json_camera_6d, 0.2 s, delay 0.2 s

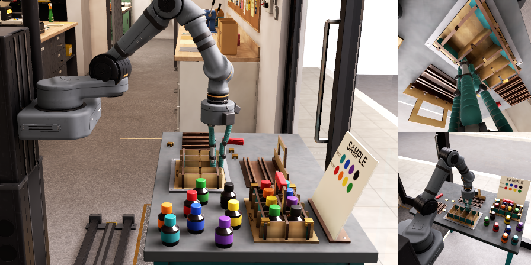R 52 97 1588, -2 95 30, -100 -1 -2, 17. Base. Camera 620, 2 -95 -30
{"arm": {"position": [0.052, 0.097, 1.588], "rotation": [0.012, 0.304, -0.952, -1.000, -0.014, -0.017], "gripper": 0.017}, "base": [0.000, 0.000, 0.000]}

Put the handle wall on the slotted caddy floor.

{"arm": {"position": [0.066, 0.055, 1.578], "rotation": [0.012, 0.304, -0.953, -1.000, -0.009, -0.015], "gripper": 0.020}, "base": [0.000, 0.000, 0.000]}
